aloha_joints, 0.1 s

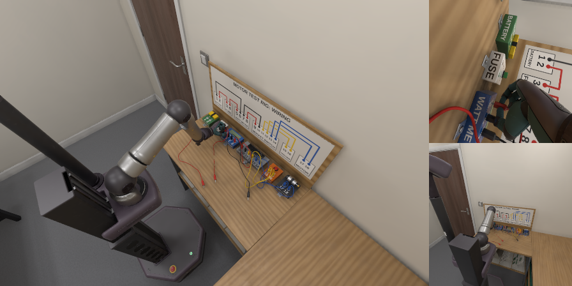R joints -8 70 12 90 16 -51 -89, 698 117 875, 70 -53 -48, 61 79 1, 1, tips 17 35 106, 18 57 108, 6 45 63, -10 43 56, -22 42 51. Torso joints 778. Base. Camera 174 -523 1862, 33 50 -80, 78 -62 -7
[-0.137, 1.230, 0.208, 1.578, 0.274, -0.895, -1.550, 0.01, 0.017, 0.035, 0.106, 0.018, 0.057, 0.108, 0.006, 0.045, 0.063, -0.010, 0.043, 0.056, -0.022, 0.042, 0.051, 0.778, 0.000, 0.000, 0.000]

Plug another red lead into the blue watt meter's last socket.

[-0.136, 1.252, 0.204, 1.571, 0.264, -0.906, -1.541, 0.00, 0.021, 0.057, 0.093, 0.023, 0.037, 0.092, 0.007, 0.045, 0.063, -0.010, 0.043, 0.056, -0.021, 0.042, 0.051, 0.777, 0.000, 0.000, 0.000]
